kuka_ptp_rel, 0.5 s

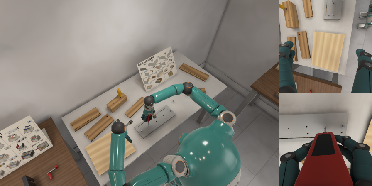R joints 115 25 -75 81 95 -90 -11, 472 80 163, 1 0 -100, -1 100 0, 35, tips 0 -27 144, 12 25 146, -12 26 146. L joints 143 109 -97 117 116 -84 37, 420 331 336, 28 -23 -93, -96 -2 -28, 126, tips 0 80 143, 12 -79 144, -12 -79 144. Torso joints 430. Base. Camera -43 534 1403, 48 -35 -80, -61 -80 -2

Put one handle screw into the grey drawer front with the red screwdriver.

R: PTP_REL {A1 0.07, A2 -0.31, A3 0.01, A4 -0.34, A5 -0.01, A6 -0.02, A7 -0.02}
R: GRIP(20.2)
